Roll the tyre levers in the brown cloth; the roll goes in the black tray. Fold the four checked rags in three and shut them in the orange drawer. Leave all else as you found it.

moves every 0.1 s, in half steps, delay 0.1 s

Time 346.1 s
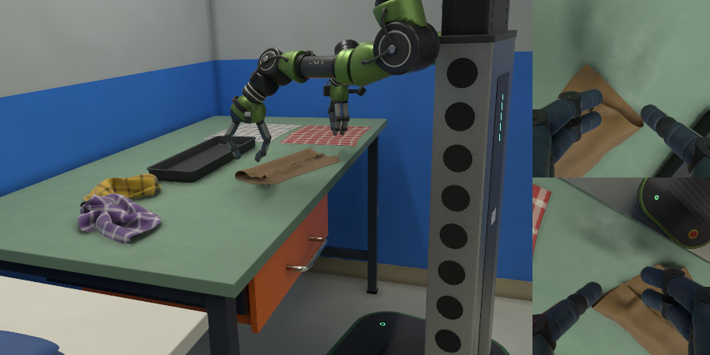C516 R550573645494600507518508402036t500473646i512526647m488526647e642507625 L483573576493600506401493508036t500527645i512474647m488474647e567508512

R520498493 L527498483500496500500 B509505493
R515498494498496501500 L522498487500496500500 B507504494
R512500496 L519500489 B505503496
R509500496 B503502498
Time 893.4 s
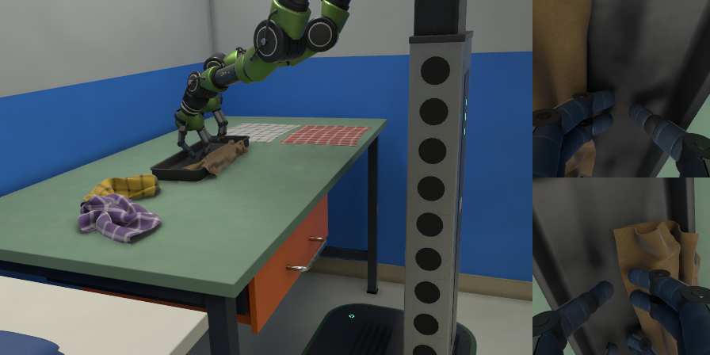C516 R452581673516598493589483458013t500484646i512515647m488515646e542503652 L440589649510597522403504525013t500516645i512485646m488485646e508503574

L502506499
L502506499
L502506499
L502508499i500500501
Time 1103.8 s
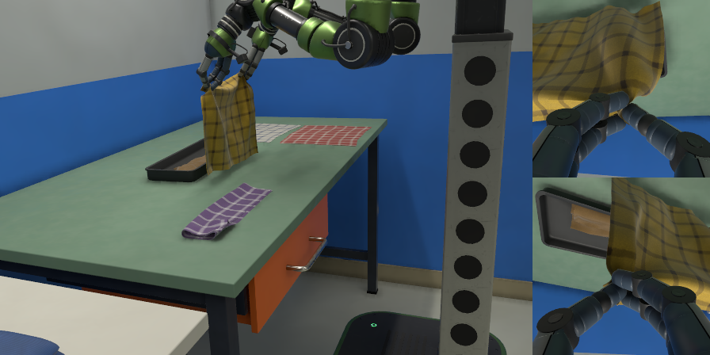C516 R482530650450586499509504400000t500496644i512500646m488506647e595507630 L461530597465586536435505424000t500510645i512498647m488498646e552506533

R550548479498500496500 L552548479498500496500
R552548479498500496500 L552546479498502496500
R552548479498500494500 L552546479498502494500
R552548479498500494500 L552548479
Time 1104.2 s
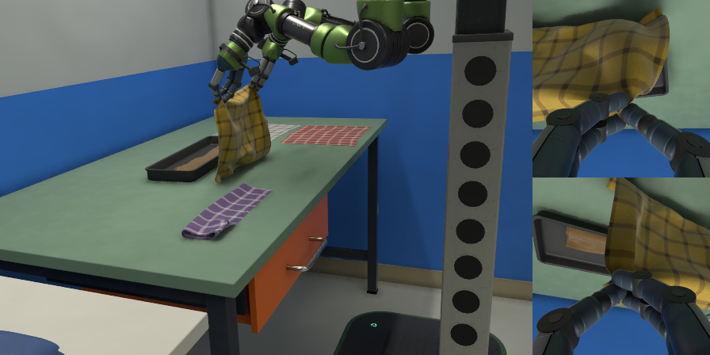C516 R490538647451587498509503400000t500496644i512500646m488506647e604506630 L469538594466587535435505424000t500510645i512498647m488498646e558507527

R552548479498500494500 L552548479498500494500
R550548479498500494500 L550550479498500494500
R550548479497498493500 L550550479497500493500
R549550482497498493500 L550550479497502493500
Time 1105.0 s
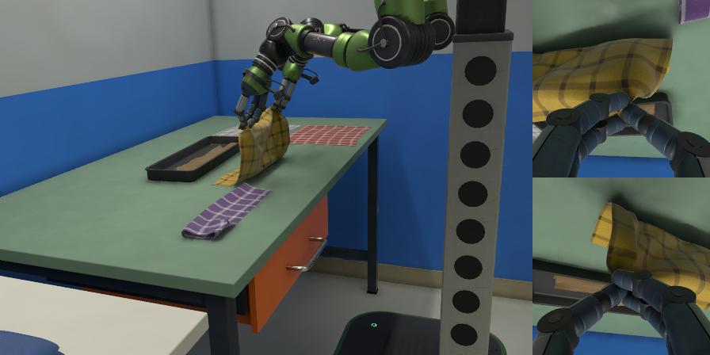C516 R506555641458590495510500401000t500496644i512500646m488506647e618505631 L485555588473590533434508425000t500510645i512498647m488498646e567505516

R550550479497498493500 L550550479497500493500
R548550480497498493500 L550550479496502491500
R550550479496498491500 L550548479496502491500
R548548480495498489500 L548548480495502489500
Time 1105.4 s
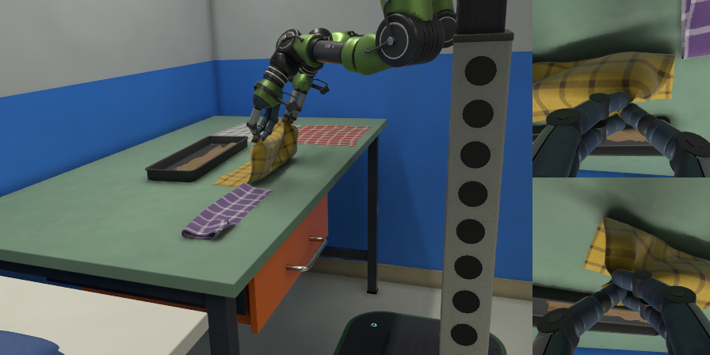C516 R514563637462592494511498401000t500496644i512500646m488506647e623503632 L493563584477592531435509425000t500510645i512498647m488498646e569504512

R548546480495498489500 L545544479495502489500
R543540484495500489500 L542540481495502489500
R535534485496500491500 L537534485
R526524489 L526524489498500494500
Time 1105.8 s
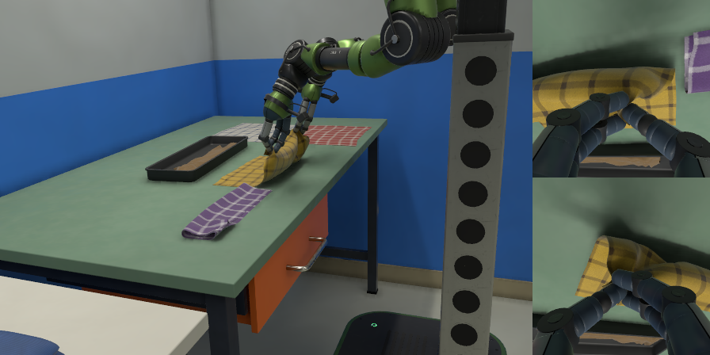C516 R522571634467594491511495401000t500496644i512500646m488506647e626502634 L500571581483594529434511425000t500510645i512498647m488498646e571504508

R518516492498500496500 L518518492498500496500
R511508495
L506504498499500498500
hold
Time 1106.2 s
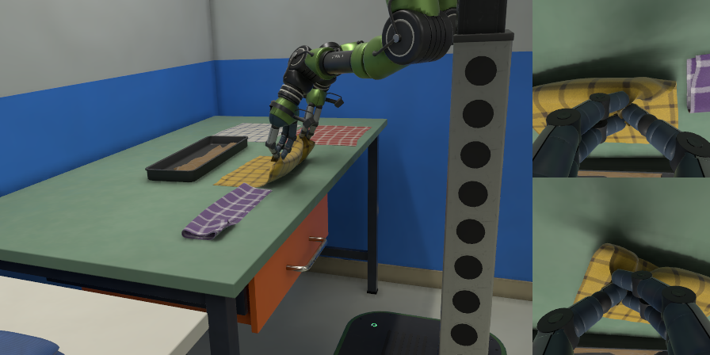C516 R525574633470595490511493401000t500496644i512500646m488506647e627502634 L504574580485595528434512425000t500510645i512498647m488498646e571503507

hold
hold
hold
R501500502
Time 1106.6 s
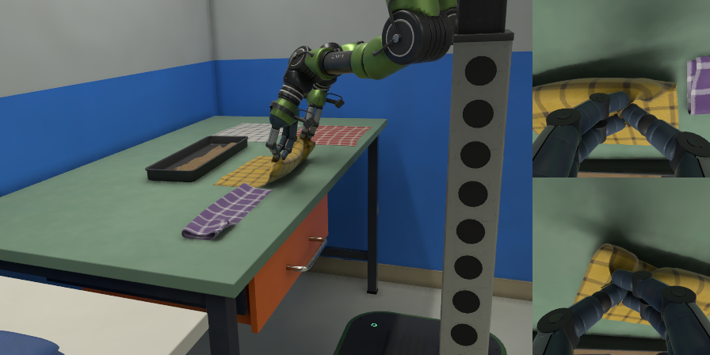C516 R526574633470595490511493401000t500496644i512500646m488506647e627502634 L504575580486595528435512425000t500510645i512498647m488498646e571503507

hold
hold
hold
hold
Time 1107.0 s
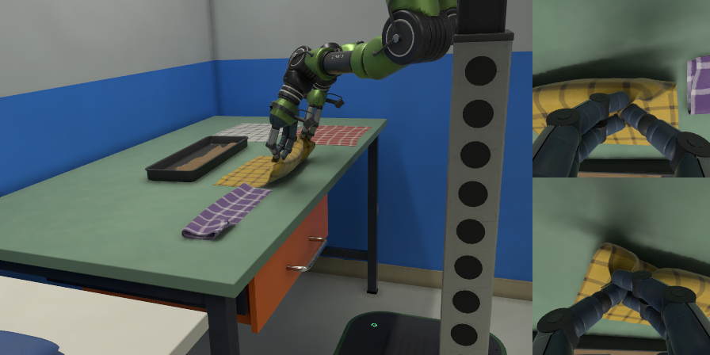C516 R526575633470595490511493401000t500497644i512500646m488506647e627502634 L504575580486595528435512425000t500510645i512498647m488498646e571503507

hold
hold
hold
hold
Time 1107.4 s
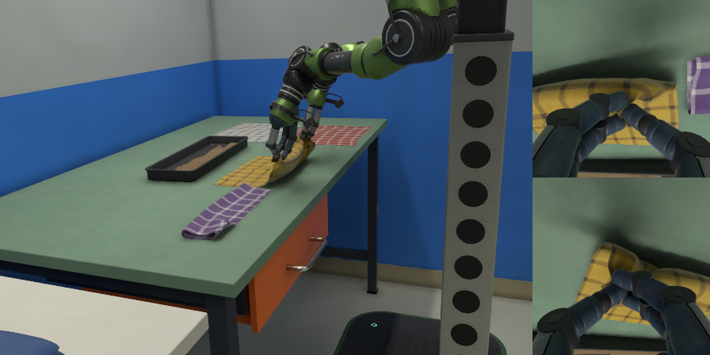C516 R526575633470595490511493401000t500496644i512500646m488506647e627502634 L504575580486595528435512425000t500510645i512498647m488498646e571503507

hold
hold
hold
hold
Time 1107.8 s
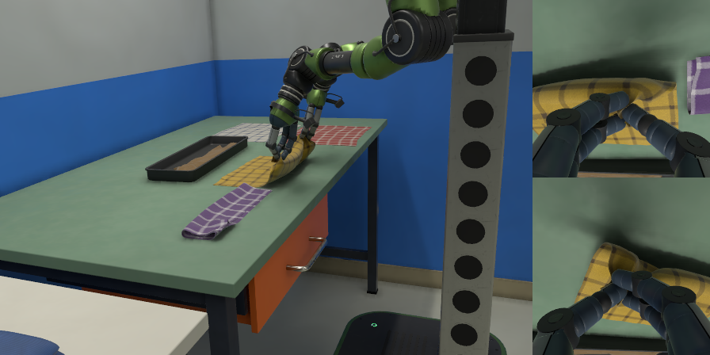C516 R526575633470595490511493401000t500497644i512500646m488506647e627502634 L504575580486595528435512425000t500510645i512498647m488498646e571503507

hold
hold
hold
hold
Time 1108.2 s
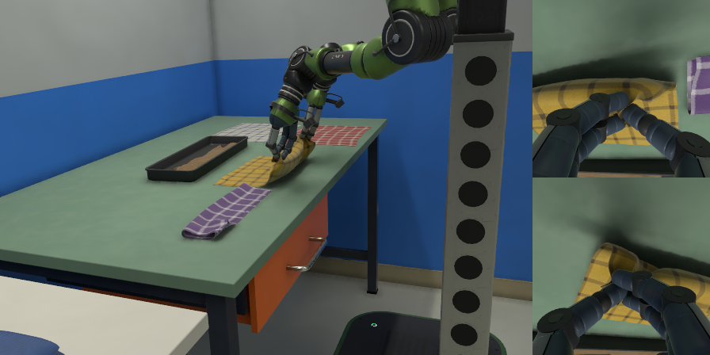C516 R526575633470595490511493401000t500497644i512500646m488506647e627502634 L504575580486595528435512425000t500510645i512498647m488498646e571503507

hold
hold
R498500501 L500500500
R496504500501500497500 L496502502
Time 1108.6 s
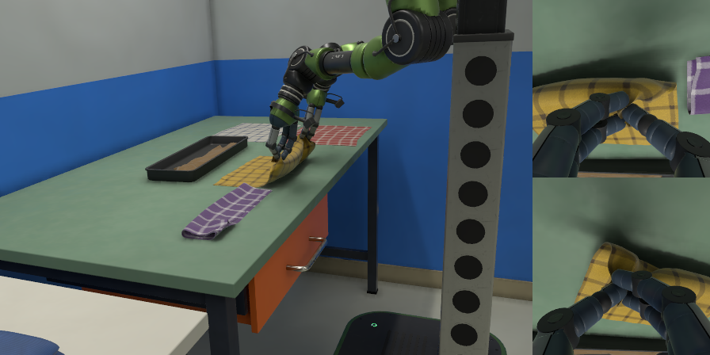C516 R526575633470595490511493401000t500497644i512500646m488506647e627502634 L504575580486595528435512425000t500510645i512498647m488498646e571503507

R491508499 L492508501497500499500
R489512500500500496500 L487512501497500497500
R483516501501498493500 L481516501494500496500
R478518500501498491500 L477520503493500494500
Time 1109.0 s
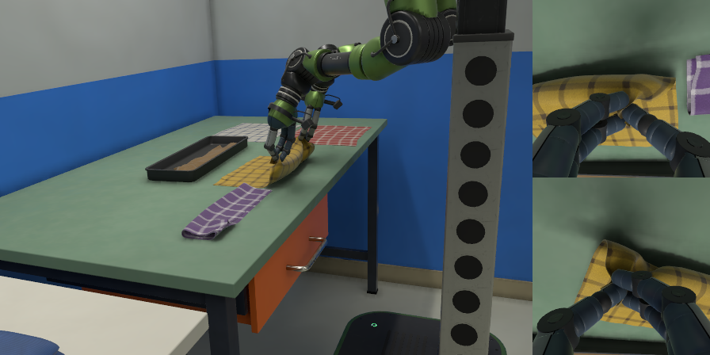C516 R524576633472596490511493401000t500497644i512500646m488506647e624503634 L502576580487596527435512425000t500510645i512498647m488498646e570504509

R475522502500500489500 L476524504492500492500
R473524503500500489500 L474524504492500492500
R473526503500500489500 L471524503492500492500
R473526503502500488500 L471524503491502493500
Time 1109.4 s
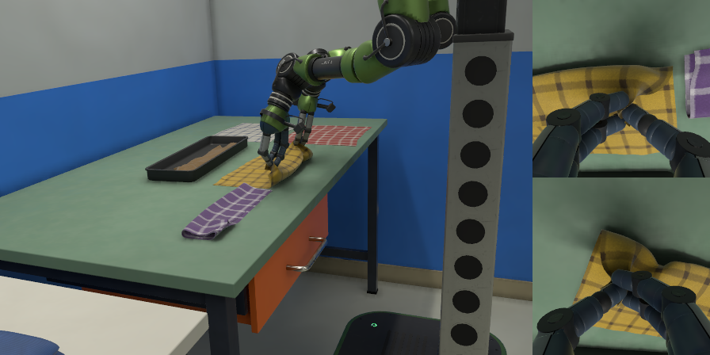C516 R520580633477597490511493401000t500497644i512500646m488506647e619504632 L498580580491597523435512425000t500510645i512498647m488498646e568505514

R473524503501500487500 L471524503491502493500
R473524503501500487500 L472524505490500491500
R475526502499498487500 L474524504492500490500
R477526501499498487500 L476524504492500490500
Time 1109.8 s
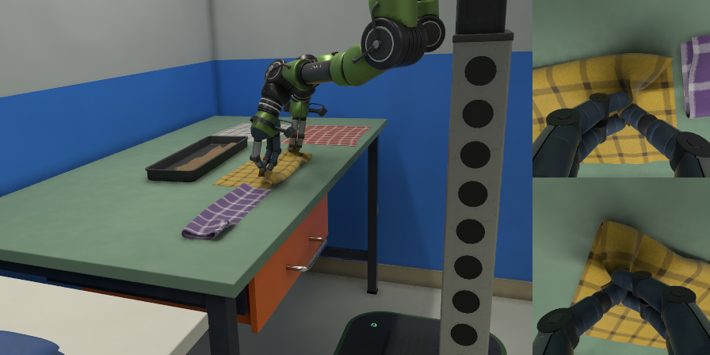C516 R516584634484598491510492401000t500497644i512500646m488506647e610506631 L494584581495598518435511425000t500510645i512498647m488498646e563506520

R481524501500498489500 L480522504492500492500
R486520502500500489500 L484520504493500494500
R492514501 L490514502494500496500
R494508500 L496510500496500495500
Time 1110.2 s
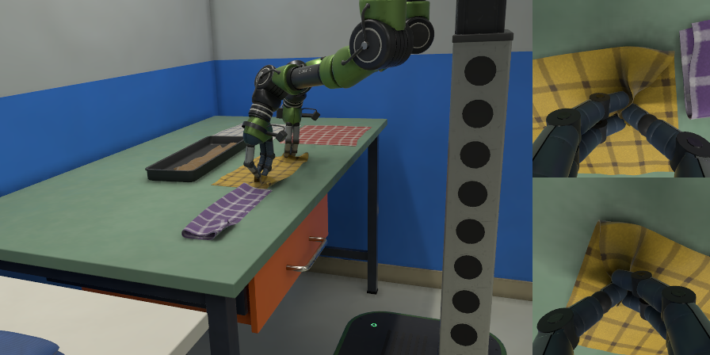C516 R512588634491599490511491401000t500497644i512500646m488506647e603507630 L490588582500599514436511424000t500510645i512498647m488498646e558507526

hold
L500502500
hold
R502500499
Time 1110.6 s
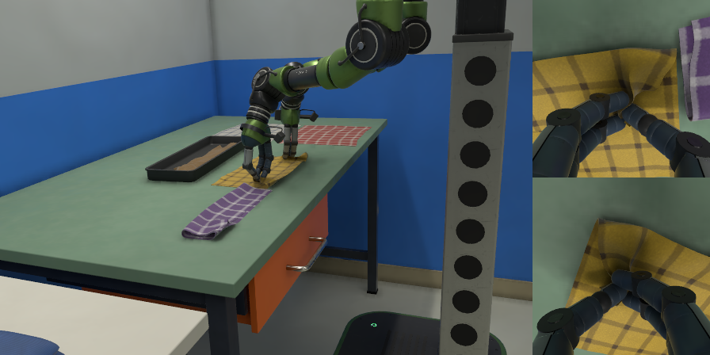C516 R512589634492599490510491401000t500497644i512500646m488507647e600507630 L489589582502599513436511424000t500510645i512498647m488498646e557507528

hold
hold
hold
hold
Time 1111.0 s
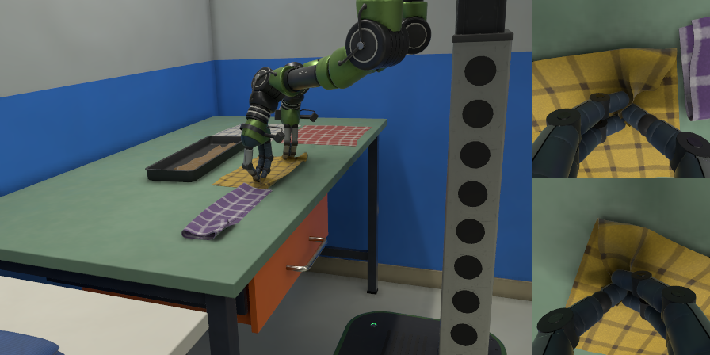C516 R512589634492599490510491401000t500497644i512500646m488506647e600507630 L489589582502599513436511424000t500510645i512498647m488498646e557507528

hold
hold
hold
hold
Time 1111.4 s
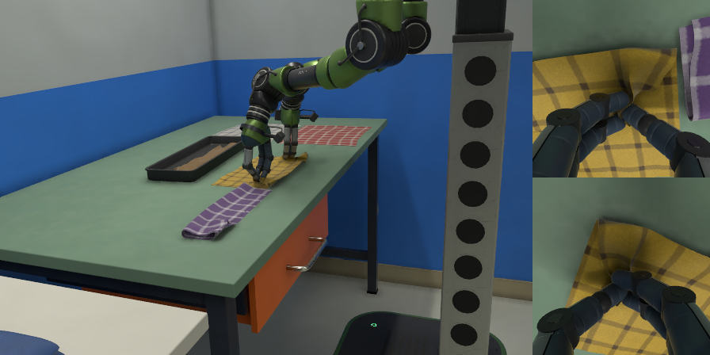C516 R512589634492599490510491401000t500497644i512500646m488506647e600507630 L489589582502599513436511424000t500510645i512498647m488498646e557507528

hold
hold
hold
hold
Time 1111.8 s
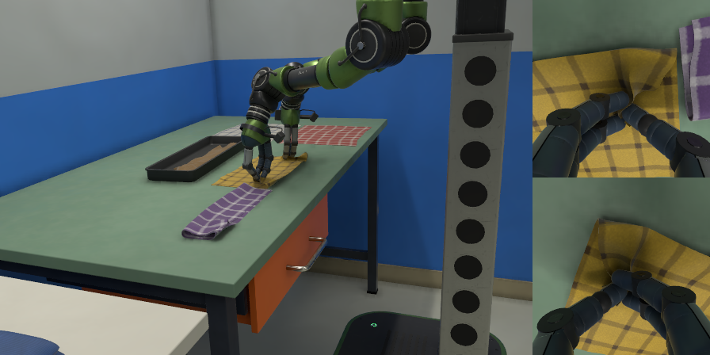C516 R512589634492599490510491401000t500497644i512500646m488506647e600507630 L489589582502599513436511424000t500510645i512498647m488498646e557507528

hold
hold
hold
hold
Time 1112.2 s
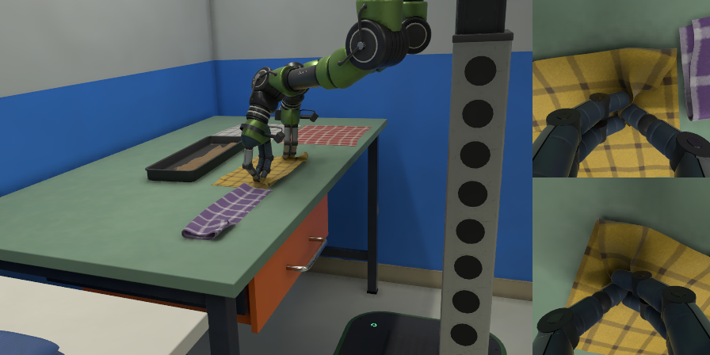C516 R512589634492599490510491401000t500497644i512500646m488506647e600507630 L489589582502599513436511424000t500510645i512498647m488498646e557507528

R501500502501500497500 L501500497
R502500504t500505497i500497498m500493496 L500500496498500501500t500492496i500505496m500502497
R502500506502500499500t500491500i500511500m500506498 L500500494t500504499i500491499m500489500
R504498505502500499500t500481501i500520501m500514499 L500498494496500502500t500514501i500481500m500480501
R505498507t500479502i500517501m500517500 L500498494t500517502i500479501m500479502
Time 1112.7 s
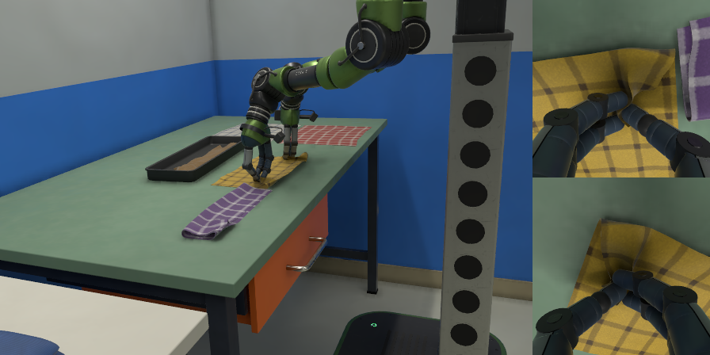C516 R512589635493599491510491401000t500495643i512502645m488508647e600507630 L489589581501599512436510424000t500509644i512496646m488495645e557507528

R505498507502500499500i500515501 L500498494m500486501
R505500507 L498498494498500501500t500505500i500493500m500494500
R504500505504500498500t500498500m500502500 L497500493t500501500
R504500505 L497500493498500501500
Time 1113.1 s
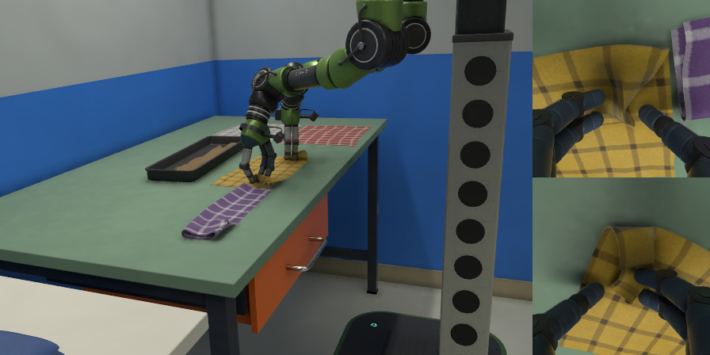C516 R512589636493599492510492401030t500475645i512521646m488524647e600507630 L489589580501599511436509424032t500525646i512476647m488476647e557507528

R504500505 L500500494
R503500503503500501500i500501500 L500498496499500503500
hold
hold
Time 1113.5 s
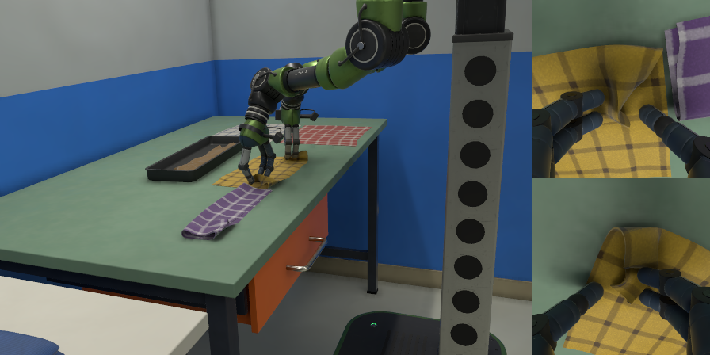C516 R513590637494600493510494401032t500475645i512523647m488524647e600507630 L488589579501600510436508424032t500525646i512476647m488476646e557507528

hold
R500494500 L502496499
R498488501 L500490500498502501500
R497476503500502500500 L497478499
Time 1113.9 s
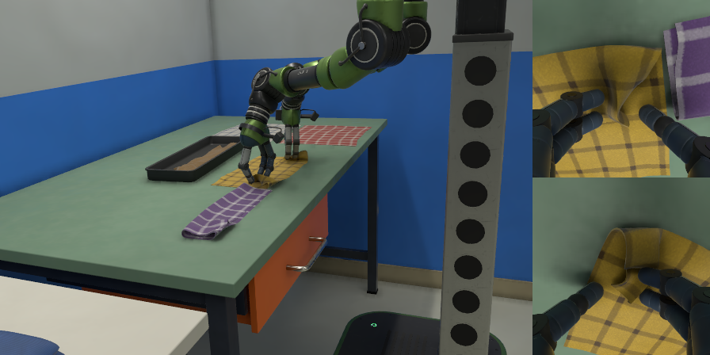C516 R513589637493600494510494401032t500475645i512524647m488524647e600507630 L488589579500600510436507424032t500525646i512476647m488476646e557507528

R495466504501504497500 L494468500498502501500
R486458508503506497500 L484460504496502502500
R472454512503508497500 L472456510496504500500
R455464517505510496500 L454466515494504500500
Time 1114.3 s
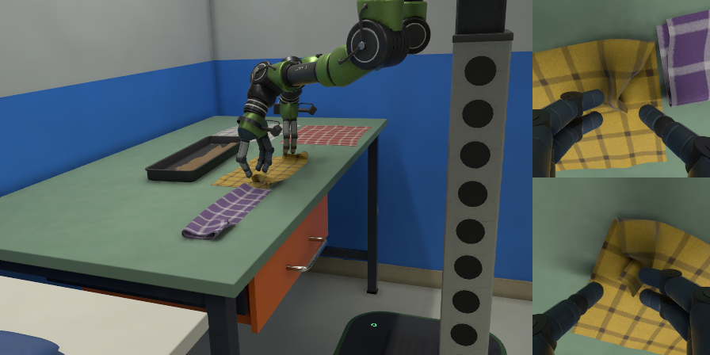C516 R511584638494600495508495400032t500475645i512524647m488524647e600507630 L487584580499600508435506424032t500525646i512476647m488476646e557507527

R442478522505510496500 L441480520494504500500
R434492523504510494500 L434492523492504501500
R435500525504510494500 L433498526491504499500
R434502523506510493500 L435502525491504499500
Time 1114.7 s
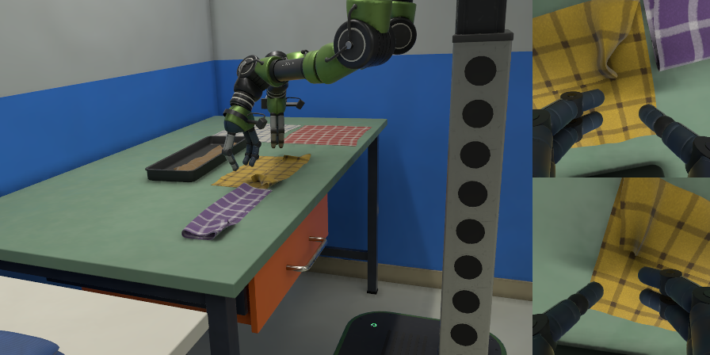C516 R502581641497600497502497400032t500475645i512524647m488524647e590506629 L477581583500600504433503426032t500525646i512476647m488476646e551506533

R438506522507508495500 L438506523494504500500
R451516518505506496500 L451514518496504500500
R468524511 L466522512
R483526507502504499500 L481524506
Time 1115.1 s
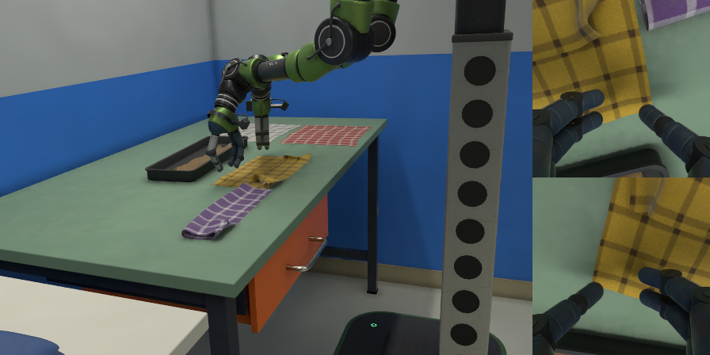C516 R492583645500600500498500400032t500475645i512524647m488524647e574503629 L467583587501600500431501428032t500525646i512476647m488476646e540504543

R493520503 L493520503
hold
hold
hold
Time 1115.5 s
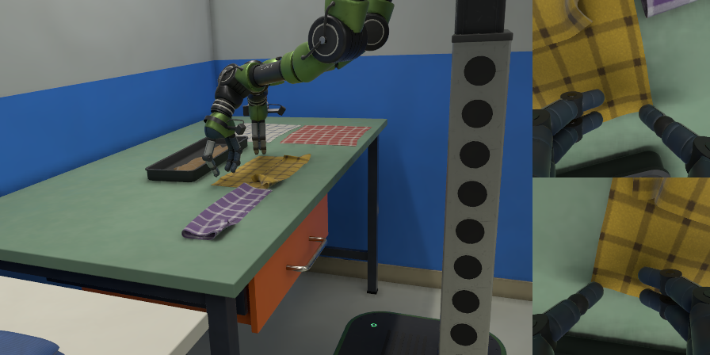C516 R491586646500600500496500400032t500475645i512524647m488524647e572503629 L466585587500600500431500428032t500525646i512476647m488476646e539503544

L502500499
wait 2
L502498499500502500500
L506496498500506500500
L509492496501512497500
L515490494502518495500
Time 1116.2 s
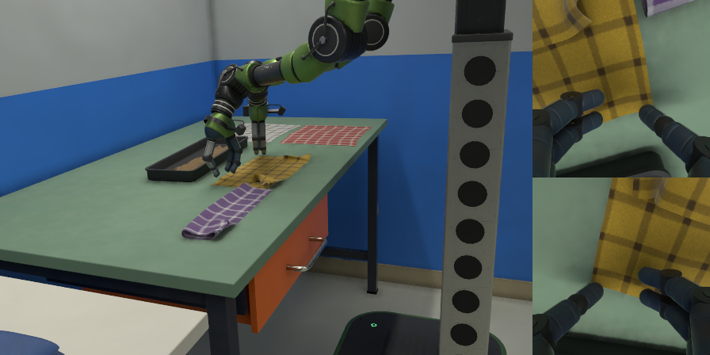C516 R490586646500600500496500400032t500475645i512524647m488524647e572503629 L466585587500600500430500428032t500525646i512476647m488476646e539503544

L520486492503526492500
L523482493505532491500
L527482491507536491500
L527480491509538490500
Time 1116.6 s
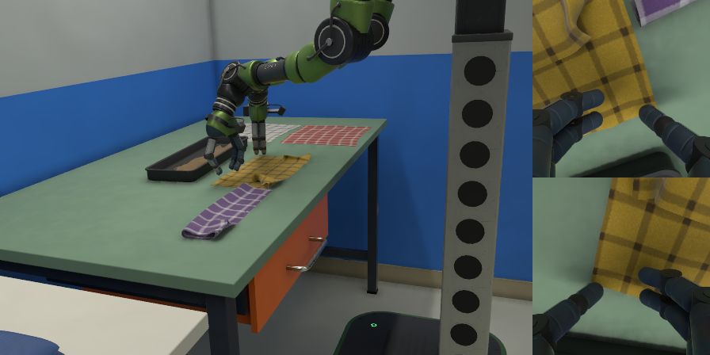C516 R490586646500600500496500400032t500475645i512524647m488524647e572503629 L468584586504600501422504438032t500525646i512476647m488476646e542505541

L528484488508538488500
L528486490508538488500
L527492491506538489500
L527498493504538490500
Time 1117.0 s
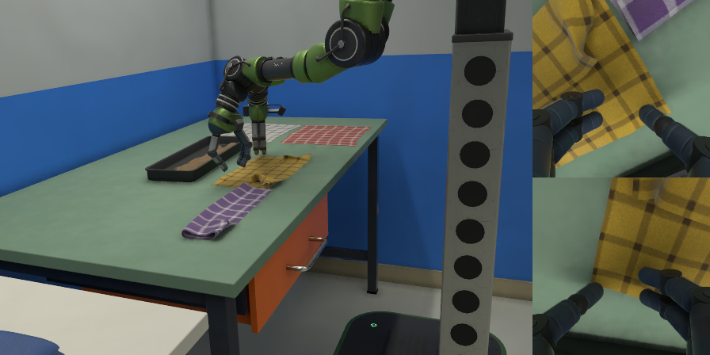C516 R490586646500600500496500400032t500475645i512524647m488524647e572503629 L473581585511599504411512456032t500525646i512476647m488476646e547506536

L524504496502538488500
L524510496502538488500
L524512496501538487500
L524512496501538487500
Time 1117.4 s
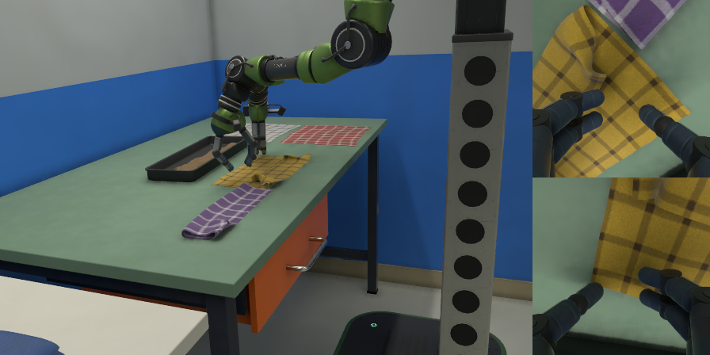C516 R490586646500600500496500400032t500475645i512524647m488524647e572503629 L477581584518598503405518477032t500525646i512476647m488476646e550506533

L524510496501538487500
L523510497504536488500
L520510496504532490500
L518508497504526490500
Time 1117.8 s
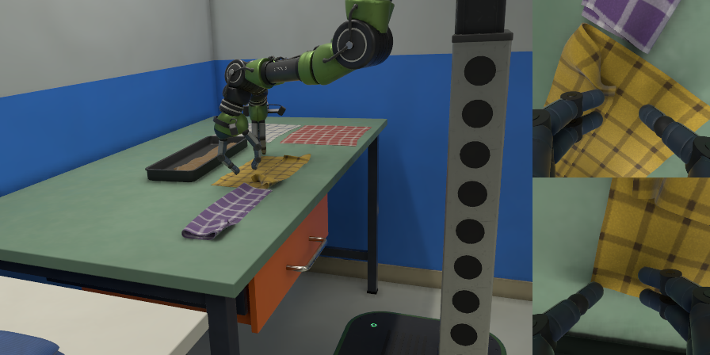C516 R490586646500600500496500400032t500475645i512524647m488524647e572503629 L481583583526597498403526498032t500525646i512476647m488476646e550506533

L514506498503520492500
L510504498502514495500
hold
hold
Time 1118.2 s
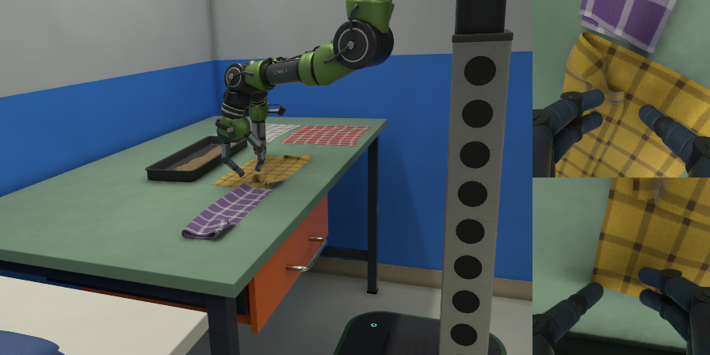C516 R490586646500600500496500400032t500475645i512524647m488524647e572503629 L483585583530595496405530511032t500525646i512476647m488476646e550506532

hold
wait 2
L502498499499496503500
L504496498497492503500
L504496498496486506500
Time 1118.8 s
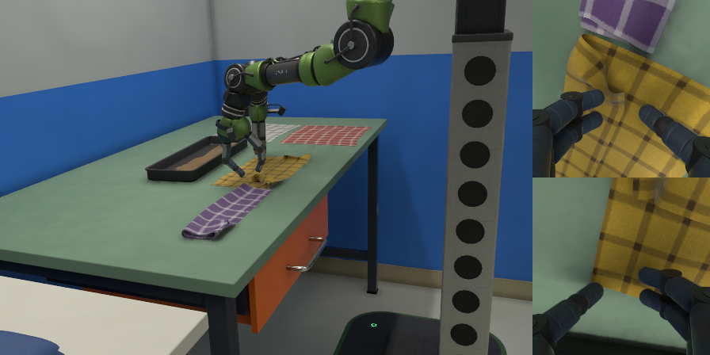C516 R490586646500600500496500400032t500475645i512524647m488524647e572503629 L483585583530595496405530511032t500525646i512476647m488476646e551506532

L503494497495478509500
L505494496493470514500
L504492494492466516500
L506492493492464516500
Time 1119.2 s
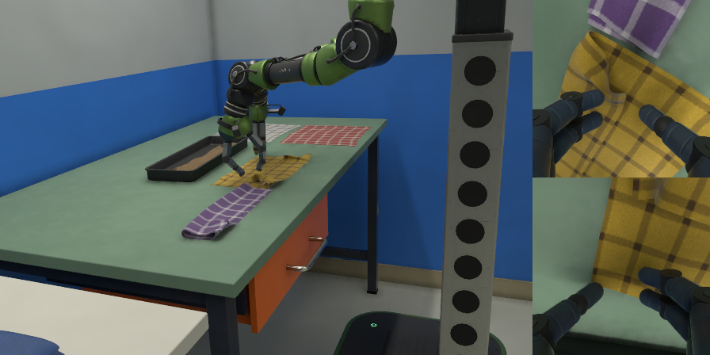C516 R490586646500600500496500400032t500475645i512524647m488524647e572503629 L484584582526597497403526498032t500525646i512476647m488476646e552506532

L504492494494462516500
L505494496494460516500
L505496496495460515500
L507498495495460515500
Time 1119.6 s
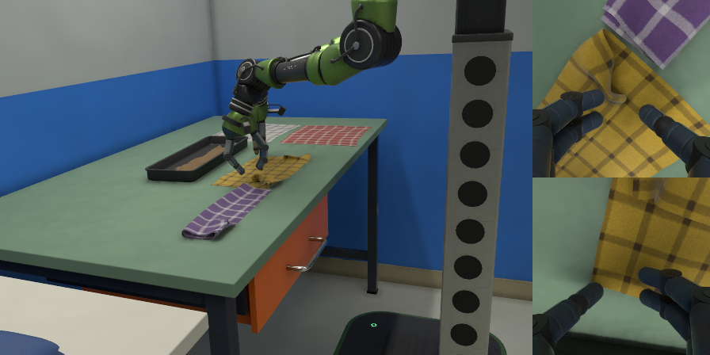C516 R490586646500600500496500400032t500475645i512524647m488524647e572503629 L484583581516599498405515473032t500525646i512476647m488476646e554507530

L507500495495458515500
L507500497495458513500
L508502499496458512500
L508502499498458510500
